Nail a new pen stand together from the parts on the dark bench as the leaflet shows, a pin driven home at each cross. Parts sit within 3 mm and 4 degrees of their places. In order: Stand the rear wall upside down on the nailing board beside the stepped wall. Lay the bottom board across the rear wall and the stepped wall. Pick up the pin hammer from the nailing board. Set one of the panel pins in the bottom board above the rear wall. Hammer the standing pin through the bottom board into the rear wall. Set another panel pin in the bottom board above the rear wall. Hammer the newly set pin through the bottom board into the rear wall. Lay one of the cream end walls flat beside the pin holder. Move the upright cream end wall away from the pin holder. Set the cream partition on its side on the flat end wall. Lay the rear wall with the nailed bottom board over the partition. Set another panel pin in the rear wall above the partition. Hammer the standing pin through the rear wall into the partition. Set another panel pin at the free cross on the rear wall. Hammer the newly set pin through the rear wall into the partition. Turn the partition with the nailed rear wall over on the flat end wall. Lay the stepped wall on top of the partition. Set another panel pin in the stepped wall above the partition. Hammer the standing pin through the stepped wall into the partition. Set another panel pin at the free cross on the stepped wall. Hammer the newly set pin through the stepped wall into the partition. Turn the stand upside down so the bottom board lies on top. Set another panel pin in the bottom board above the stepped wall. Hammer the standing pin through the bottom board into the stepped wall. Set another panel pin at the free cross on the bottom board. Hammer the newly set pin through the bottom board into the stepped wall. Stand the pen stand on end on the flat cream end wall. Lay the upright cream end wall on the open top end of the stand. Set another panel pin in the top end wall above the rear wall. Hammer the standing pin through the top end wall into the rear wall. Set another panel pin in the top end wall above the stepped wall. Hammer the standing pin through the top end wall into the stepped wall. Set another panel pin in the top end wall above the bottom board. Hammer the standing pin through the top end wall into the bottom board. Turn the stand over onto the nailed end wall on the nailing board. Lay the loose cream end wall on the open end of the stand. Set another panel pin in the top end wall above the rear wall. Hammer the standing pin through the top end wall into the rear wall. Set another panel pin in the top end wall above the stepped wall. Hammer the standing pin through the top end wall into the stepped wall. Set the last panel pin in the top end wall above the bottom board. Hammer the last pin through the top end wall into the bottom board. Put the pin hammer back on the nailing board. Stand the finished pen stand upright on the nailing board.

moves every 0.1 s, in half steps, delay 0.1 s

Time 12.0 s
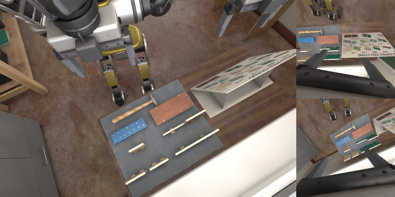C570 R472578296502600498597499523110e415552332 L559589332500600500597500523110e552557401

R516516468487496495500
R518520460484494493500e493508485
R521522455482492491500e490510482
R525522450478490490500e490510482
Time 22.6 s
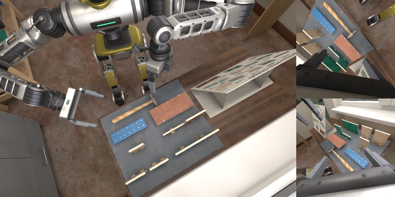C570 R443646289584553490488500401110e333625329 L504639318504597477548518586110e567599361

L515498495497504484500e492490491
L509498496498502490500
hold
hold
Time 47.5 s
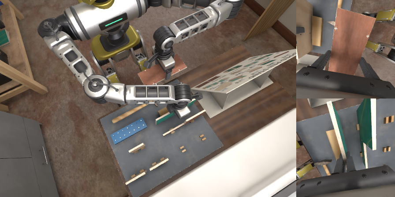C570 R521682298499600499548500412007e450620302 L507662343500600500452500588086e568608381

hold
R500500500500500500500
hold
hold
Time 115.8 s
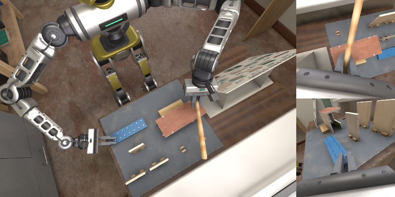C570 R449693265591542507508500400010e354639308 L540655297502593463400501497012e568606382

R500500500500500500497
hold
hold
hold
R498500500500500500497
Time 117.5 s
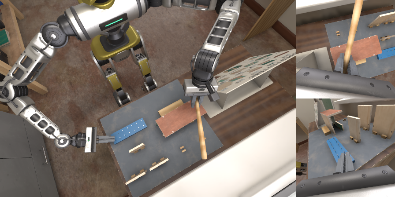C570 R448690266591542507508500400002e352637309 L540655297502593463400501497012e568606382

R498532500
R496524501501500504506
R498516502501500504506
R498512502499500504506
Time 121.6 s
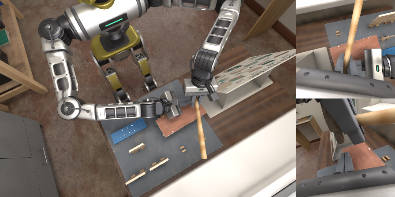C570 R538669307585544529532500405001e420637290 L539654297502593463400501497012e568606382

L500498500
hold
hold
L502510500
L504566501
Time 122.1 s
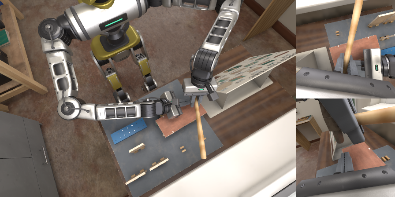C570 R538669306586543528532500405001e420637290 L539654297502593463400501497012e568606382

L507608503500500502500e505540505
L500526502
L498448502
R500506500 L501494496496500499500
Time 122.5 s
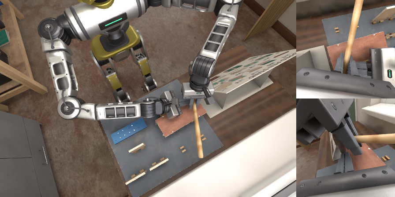C570 R538669307586543528531500405001e420637290 L539662297501593464400500497012e569609382

L504570501
L502524502
L498440500
L499444494
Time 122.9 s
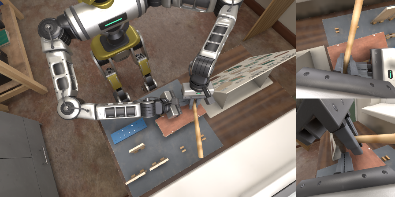C570 R538669307586543528531500405001e420637290 L539662297502593464400501497012e569610382

L498492500
L500536500e500506498
L502538500
L500528500
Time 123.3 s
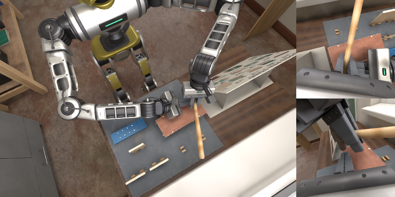C570 R538669307586543528532500405001e419637290 L539662297502593463400501497012e569608383

L500520502
L500510500
hold
hold
hold
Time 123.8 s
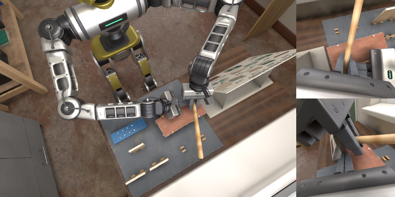C570 R538670307586543528531500405001e420637290 L539664297502593463400501497012e569610382

hold
L500486500
L498464500
L498446500498500500500
L498452502
L500470500
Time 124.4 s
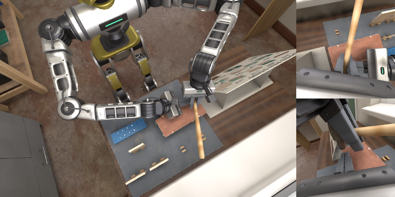C570 R538670307586543528532500405001e419637290 L539658297502593463400501497012e569607383

hold
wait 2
R500500500500500500500
hold
hold
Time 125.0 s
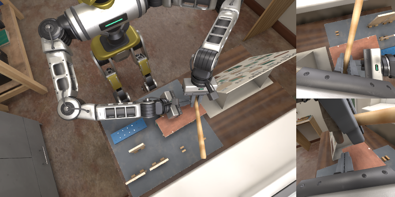C570 R538669307586543528532500405001e419637290 L539654297502593463400501497012e569606383

hold
R500500500500500500510
R500500500500500500507
hold
hold
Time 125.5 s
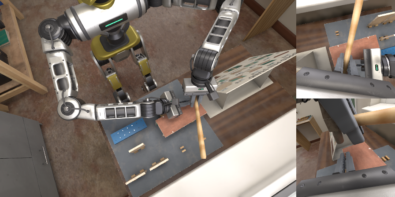C570 R538669307586543528532500405005e419637290 L539654297502593463400501497012e569606383

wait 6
R498498498500500502500
R495498497
R493500497
R496506499
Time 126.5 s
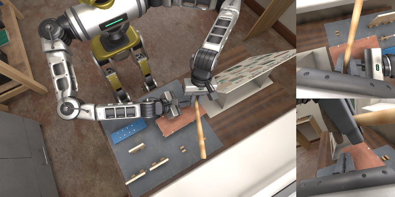C570 R538669306585544528532500405005e419637289 L539654297502593463400501497012e569606383

R498508500500500500495
hold
hold
hold
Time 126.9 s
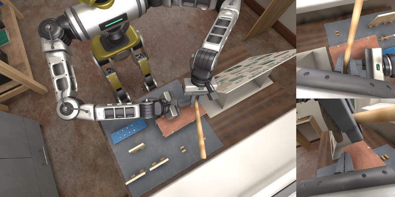C570 R537670306586543528531500405000e419637289 L539654297502593463400501497012e569606383

hold
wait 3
L502526500
L506590499
L506594499
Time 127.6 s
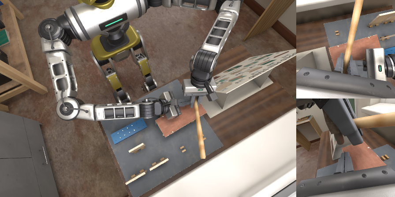C570 R537670306586543528531500405000e418637289 L539658297502593462400501497012e569607383

L500482498
L497448496
L501522496
L503576504
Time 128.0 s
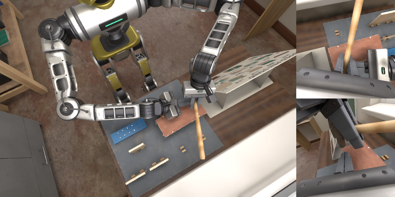C570 R537669306586543528531500405000e418637289 L539659296502593462400501497012e569608382

L500486500e501486504
L498446500
L502524498
L505582503
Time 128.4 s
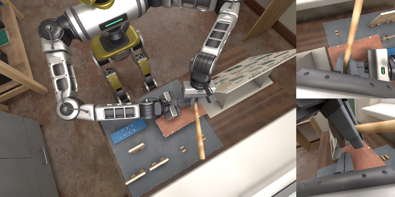C570 R537669306586543528531500405000e418637289 L539659296502593462400501497012e569608382

L502488500
L498416498
L497418495
L496468501
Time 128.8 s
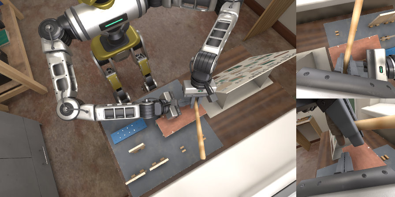C570 R537669306586543528531500405000e418637289 L539654296502593462400501497012e569608382

hold
L500498498
hold
R500500500500500500500
hold
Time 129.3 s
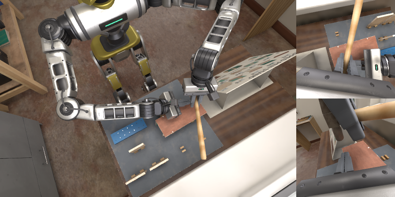C570 R537669306586543528531500405000e418637289 L539653296502593463400501497012e568606382

hold
hold
R500500500500500500513
hold
hold
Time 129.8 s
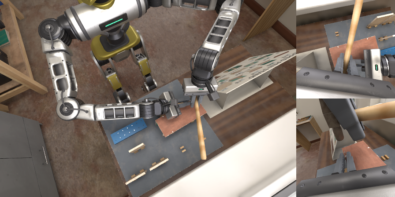C570 R537669306586543529532500405013e418637289 L539653296502593463400501497012e568606382

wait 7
R500498500498500502500
R493496497
R483496497500500498500
R474500493501500496500
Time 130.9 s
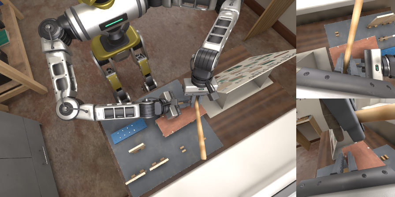C570 R537669306585544528532500405013e418636289 L539653296502593463400501497012e568606382

R473500487502500498487
R482504489
R491512496
R498518498
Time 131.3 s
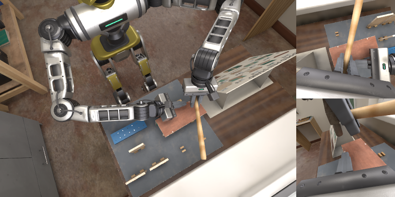C570 R532669304586542528531500405000e413638289 L538653296502593463400501497012e568606382

R500520498
R498524500
hold
hold
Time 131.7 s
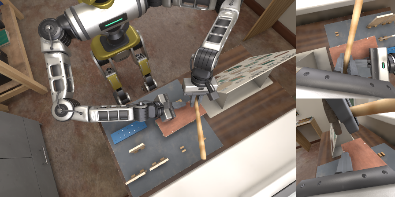C570 R532670304587540528531499405000e412640289 L538653297502593463400501497012e568606382

hold
L500510502
L499518504
L501514504500500498500
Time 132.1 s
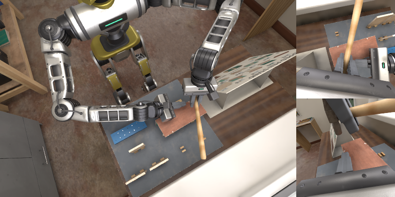C570 R532670304587540528531499405000e412640289 L538654297502593463400501497012e568606382

L502516500
L504568501
L507606503
L502520500
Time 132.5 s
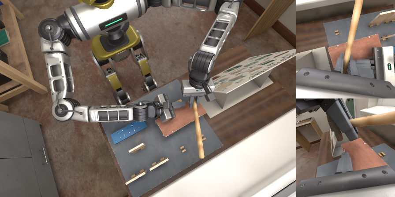C570 R532670304587540528531499405000e412640289 L538661297503593462400502497012e569610383

L496440501
L503494493e500492502
L504578501
L502522502
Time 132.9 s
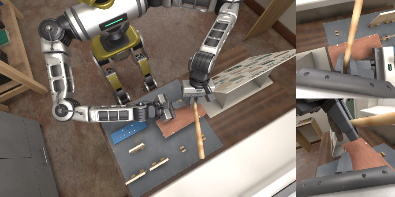C570 R532670304587540528531499405000e412640289 L538660297503592462400502497012e569609383

L496432501
L501494494
L505594503
L504530501e500506500
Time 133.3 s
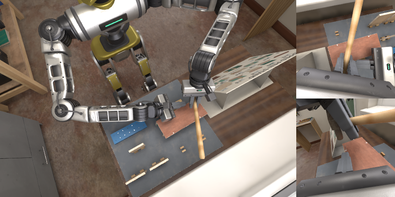C570 R531670304587540528531499405000e412641289 L538660297503592462400502497012e569609383

L498426500
L501492494
R498522502 L505600503
L504536501
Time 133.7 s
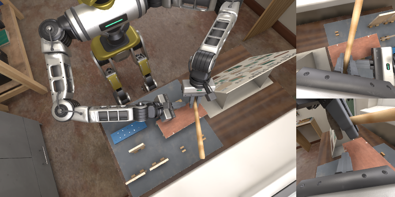C570 R531670304587540528531499405000e412641289 L538660297503592462400502497012e569609383

R498522502501498506500 L498410500e495454497
L496394493
L496446499
L500496500
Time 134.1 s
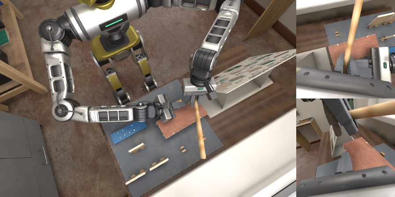C570 R531670304587540528531499405000e412641289 L538652297503592462400502497012e568606383

L502500498
hold
R500520502
R500508500 L502494498
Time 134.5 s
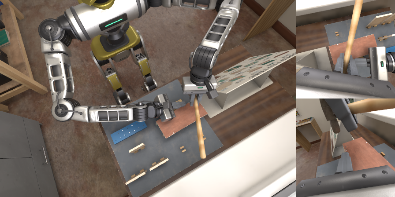C570 R532670304587540528531499405000e412641289 L538652297503593462400502497012e568606382

R500496500 L503490495
R503498495 L502490498
R505506493
R505516495
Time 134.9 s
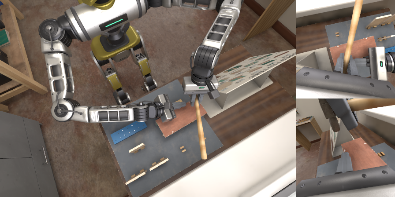C570 R532669303586542529532500405000e413639289 L538650297502593462400501497012e568605382

R502522498
R497524505
R492524510
hold
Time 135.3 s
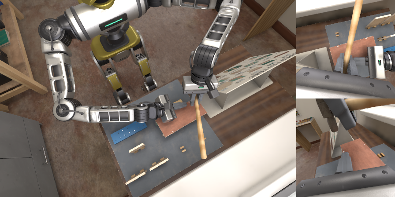C570 R532670303587540529532499405000e413641290 L538650297503593462400502497012e568605382

hold
hold
L502518500
L508604500
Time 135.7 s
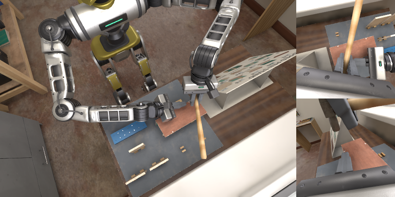C570 R532670304587539529531499405000e412641289 L538650297503593462400502497012e568605382

L511666502
L504544501500500500500
L493418506e498456502
L501488494
